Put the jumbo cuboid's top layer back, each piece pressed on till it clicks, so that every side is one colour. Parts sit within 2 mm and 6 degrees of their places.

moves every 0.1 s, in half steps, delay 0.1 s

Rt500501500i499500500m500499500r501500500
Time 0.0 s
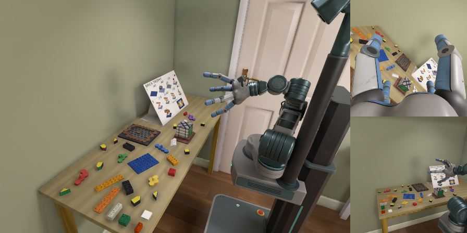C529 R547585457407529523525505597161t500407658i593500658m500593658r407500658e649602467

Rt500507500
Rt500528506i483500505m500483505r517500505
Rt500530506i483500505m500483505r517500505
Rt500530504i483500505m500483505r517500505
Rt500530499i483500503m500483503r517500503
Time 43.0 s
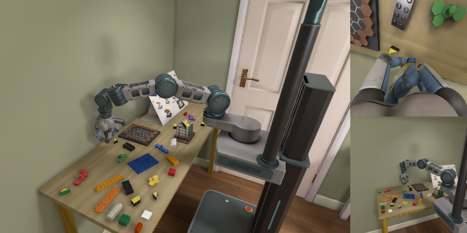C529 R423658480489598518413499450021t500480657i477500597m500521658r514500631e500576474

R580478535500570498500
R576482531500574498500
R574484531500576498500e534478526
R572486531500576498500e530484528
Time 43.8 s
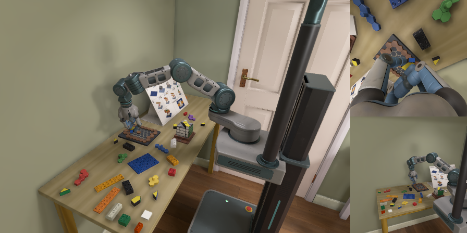C529 R452651493509598519411499546021t500480657i477500597m500521658r514500631e513565485

R564488529500578498500
R564488529498578500500
R566486533498578500500
R566486533498576500500
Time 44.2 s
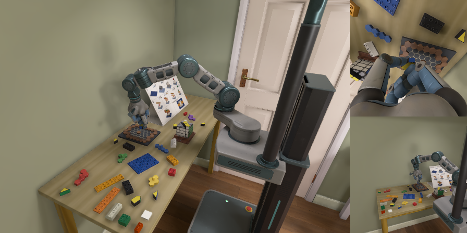C529 R468648500518598510456499590021t500480657i477500597m500521658r514500631e526562498

R566488531498576500500e562490557
R568486533498578500500e564480555
R570486535498578500500e562474551
R570486533498576500500
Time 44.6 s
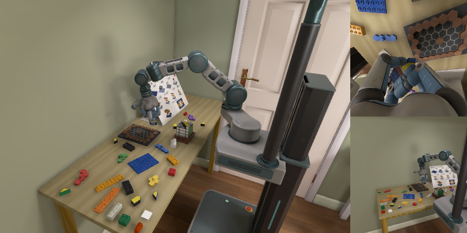C529 R482645506520598499511499599021t500481657i477500597m500521658r514500631e539557508

R574486533498574500500
R578486535498574500500
R580486535498574500500
R582488537498570500500
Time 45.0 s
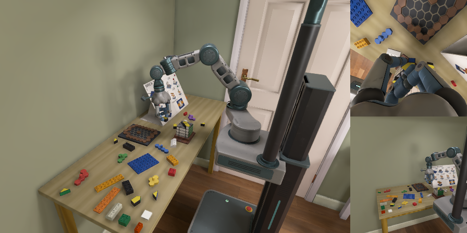C529 R498642513516598488561499579021t500481657i477500597m500521658r514500631e556549515

R584490537498566500500
R582498533500556498500
R574506527500544498500
R554520518500528498500
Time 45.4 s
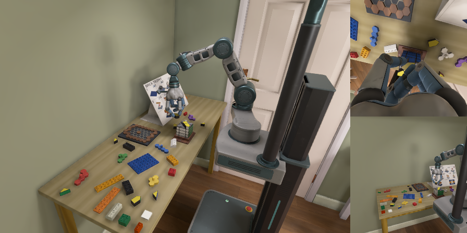C529 R515641520509598482589500545021t500481657i477500597m500521658r514500631e572543518

R534532510500514500500
R516532502
R506526498
R500514498
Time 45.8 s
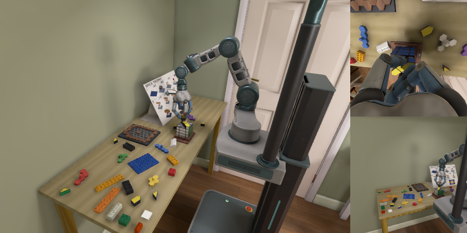C529 R521647522507598481593500536021t500481657i477500597m500521658r514500631e574543518

hold
hold
hold
R500500498502500494500e494508498
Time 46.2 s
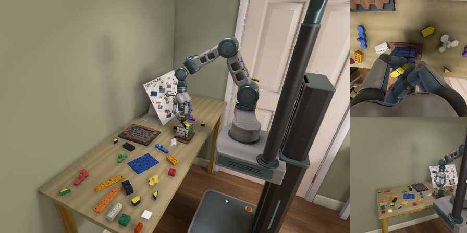C529 R521648521507598481593500536021t500481657i477500597m500521658r514500631e574543518

R502500494502500490500
R502502494502500492500
R500504496
R500504498
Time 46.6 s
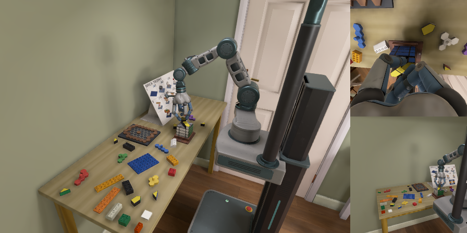C529 R522649521512598483593495536021t500481657i477500597m500521658r514500631e572545518

R500504498
hold
R500504500
R500504500
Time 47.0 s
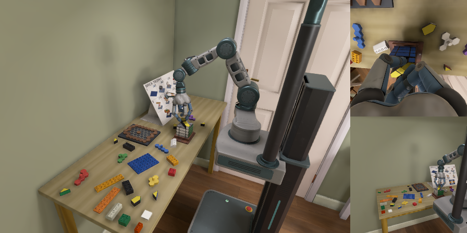C529 R522649520512598483593495536021t500481657i477500597m500521658r514500631e571545518

R500506500
hold
hold
hold
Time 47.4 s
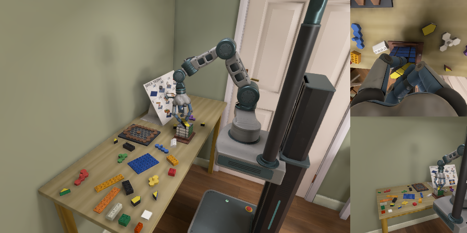C529 R522650520512598483593495536021t500481657i477500597m500521658r514500631e571545518

Rt500489500m500507500
Rt500489498m500507499
Rt500490497
Rt500497500
Rt500502502m500500501
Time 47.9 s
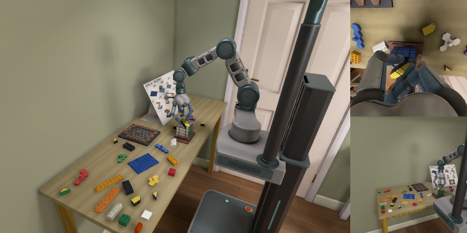C529 R522650520512598483593495536038t500470655i477500597m500527657r514500631e571545518

Rt500504503m500499501
hold
hold
hold
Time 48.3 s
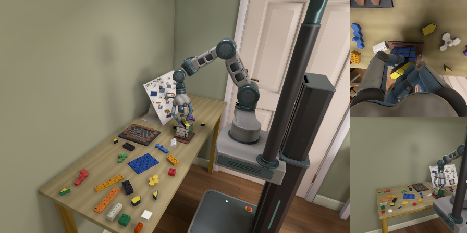C529 R522650520512598483593495536034t500474658i477500597m500526658r514500631e571545518

hold
R502490500498500502500
R504480502498500506500
R512478504496500512500
R520484504494500516500
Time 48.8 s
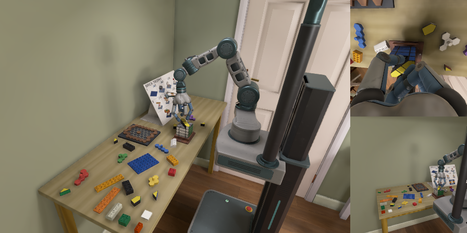C529 R522648520510598482593497536034t500474658i477500597m500526658r514500631e573544518

R524492506492500518500
R526498506494500516500
R522504504496500512500
R518510502496500508500
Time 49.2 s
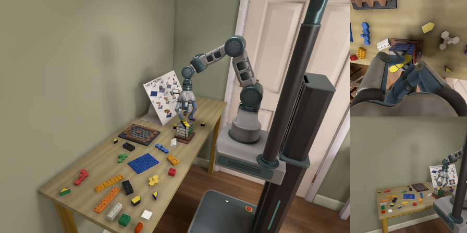C529 R527646522497597477593511536034t500474658i477500597m500526658r514500631e584541518

R510512502
R506512502
R500514500
R502518498
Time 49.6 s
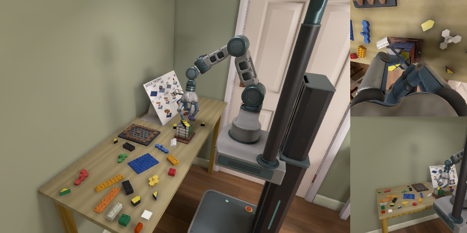C529 R529648522494597476592514536033t500474657i477500597m500526658r514500631e585541518

R502522498t500498501
R504526498t500496502
R504526500500502496500t500495503
Rt500493505
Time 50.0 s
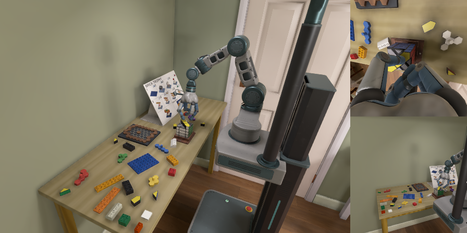C529 R528648521492597476592516536032t500476656i477500597m500526658r514500631e585541518

Rt500491506
Rt500491506
Rt500488506
R502518498t500487505
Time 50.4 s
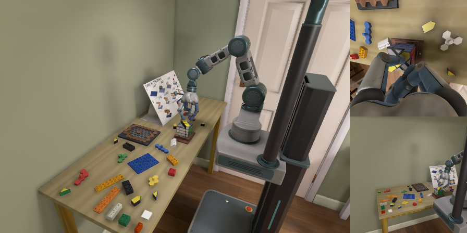C529 R529648522491596475592518536032t500475658i477500597m500526658r514500631e586541518

R502504498t500485504
R494488484502496492500t500486503
R482470462506490494500t500491500
R473464436510482498500t500505497
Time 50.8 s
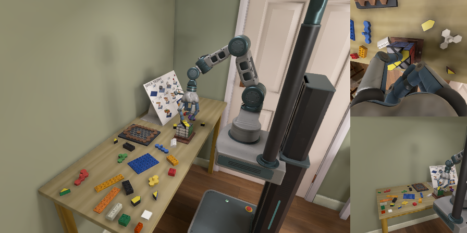C529 R528646520494597476592515537046t500462662i477500597m500526658r514500631e586540516

R465478414512474502500t500511497
R459494402514466504500t500510498
R457504398514462504500e468502462
R459508396514458506500t500503499
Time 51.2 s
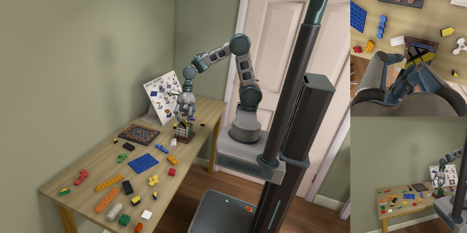C529 R521642502496599484582512557036t500471658i477500597m500526658r514500631e582539508

R461508398516456510500
R459510400516454514500
R461510402514452514500
R463510402514450516500
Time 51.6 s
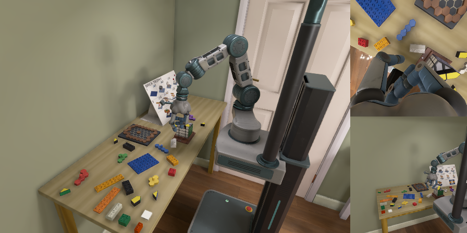C529 R512645480493600493558510581034t500473658i477500597m500526658r514500631e574540500

R463510404512448518500
R463510404510448520500
R465510406508448520500
R465512406508448522500
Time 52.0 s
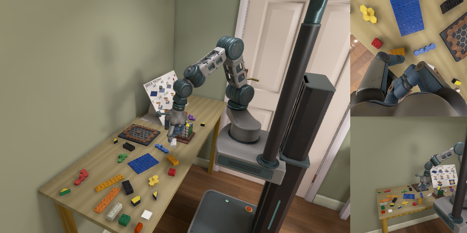C529 R505646462483599497527507596034t500473658i477500597m500526658r514500631e568541493

R463512406506448522500
R463510408502448522500
R463510408500450522500
R463512408498452520500
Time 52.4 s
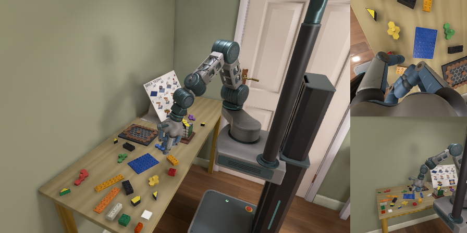C529 R496649440469595491483504598034t500473658i477500597m500526658r514500631e560544481

R461512406496452520500
R461512408494454518500
R461510408494458518500
R461510412494464516500
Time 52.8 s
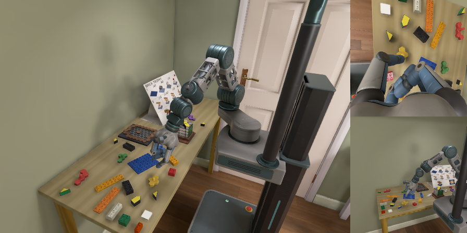C529 R488651419462589477450502587034t500473658i477500597m500526658r514500631e552549473

R465510422492470512500
R471508434492476508500
R474506448494482506500
R480504460496488504500
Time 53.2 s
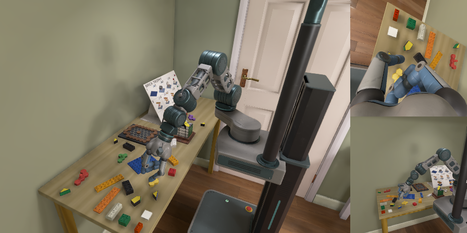C529 R482653404461586466435500576034t500473658i477500597m500526658r514500631e546553468

R486502470498492504500
R492502482
hold
R498500500
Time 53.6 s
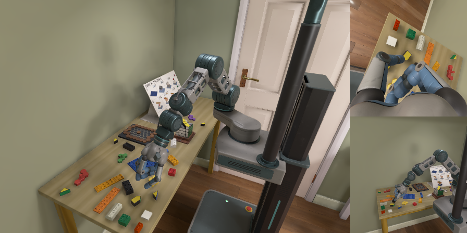C529 R479654397461584462430500571034t500473658i477500597m500526658r514500631e542556464

hold
hold
R496508496
R492518492
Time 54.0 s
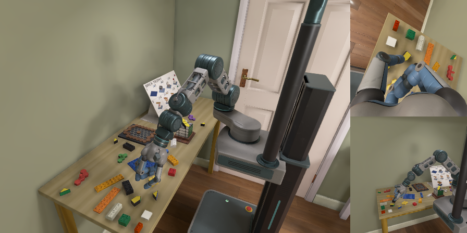C529 R478654397461584462430500571034t500473658i477500597m500526658r514500631e542556465

R486530486
R482540482
R482548482e476538476
R482548484498500500500e478542480
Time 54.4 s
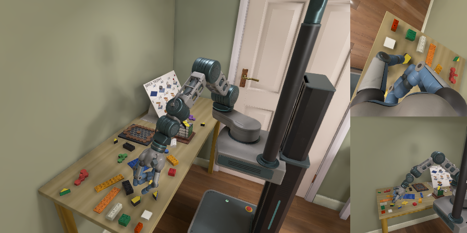C529 R475661394461584462430500571034t500473658i477500597m500526658r514500631e537562460

R488542488
R492536492
R496528496
R500518498
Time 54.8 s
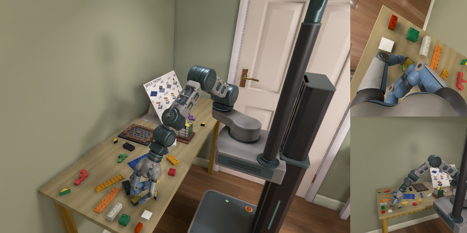C529 R473670391462584461430500571034t500473658i477500597m500526658r514500631e534568456

R500508502
hold
hold
hold
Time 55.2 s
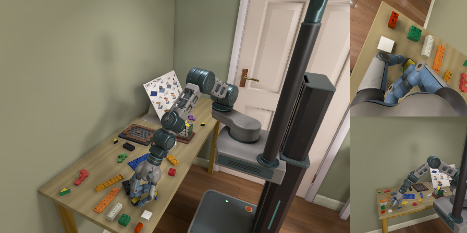C529 R473671391461584461430500571034t500473658i477500597m500526658r514500631e534569456

Rt500507500m500494500
hold
hold
hold
Rt500501499m500497499
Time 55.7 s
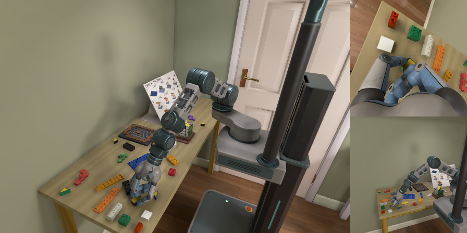C529 R473671391461584461430500571024t500479658i477500597m500522658r514500631e534569456

Rt500502499m500495498
Rt500502498m500494497
Rm500493497
Rt500503499m500493497
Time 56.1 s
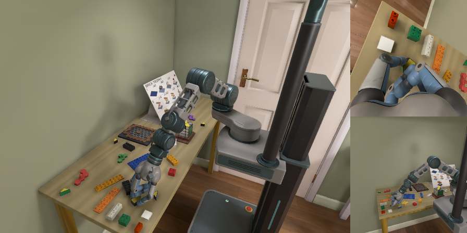C529 R473671391461584461430500571022t500479657i477500597m500520657r514500631e534569456

hold
hold
R500484500
R502468502
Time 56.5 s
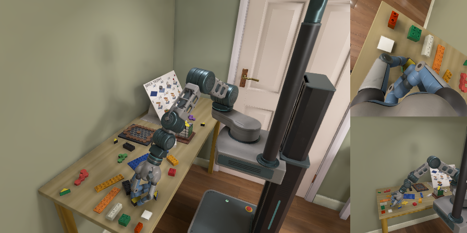C529 R473670391461584461430500571022t500479658i477500597m500520657r514500631e534568457

R510452516
R518444534500502500500
R529448560500504500500
R541460580500506500500
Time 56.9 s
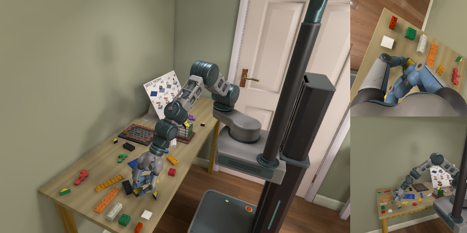C529 R476660398461584462431500572022t500479658i477500597m500520657r514500631e540559464

R547470592500508500500
R549476594502508498500
R549482594502508498500
R549484596500510498500e560468558
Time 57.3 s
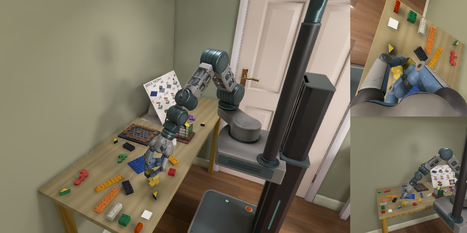C529 R486654418458584464435500576022t500479658i477500597m500520657r514500631e552549476

R549484596500510500500
R549484596500510500500
R549484594502512498500
R549486594502512498500
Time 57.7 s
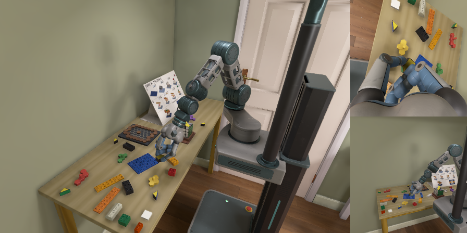C529 R496651439456584468441500581022t500479658i477500597m500520657r514500631e565543488

R549486596500512498500
R547484596500512500500
R547484596500512500500
R549484596500512498500
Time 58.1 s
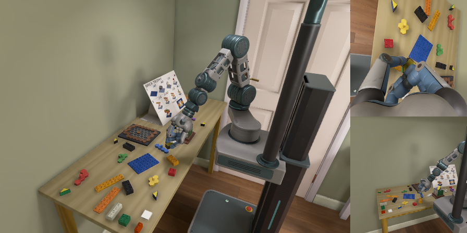C529 R505648457453583471448500585022t500479658i477500597m500520657r514500631e575539496

R549486594500510498500e578490531
R547486594502510498500e582494521
R549484594502510500500e580496513
R547484596500510500500e576498505
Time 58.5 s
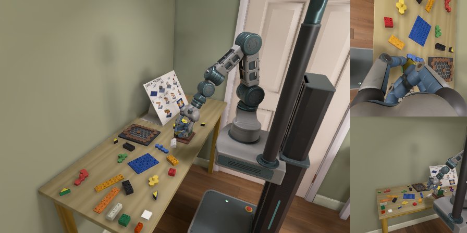C529 R517644479451584476455500590022t500479658i477500597m500520657r514500631e596536503

R547484596500510498500e568500499
R549486594500510498500e556500498
R547490594500508500500e546500500
R543492592500508500500e534504502
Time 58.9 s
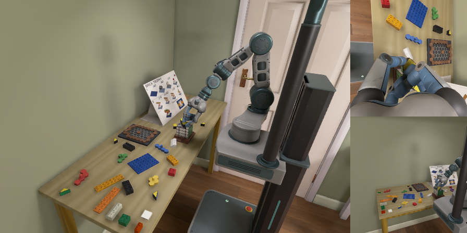C529 R527641500450584479462500592022t500479658i477500597m500520657r514500631e609536503

R539500584
R533510570500504500500
R520524550
R510534528500502498500
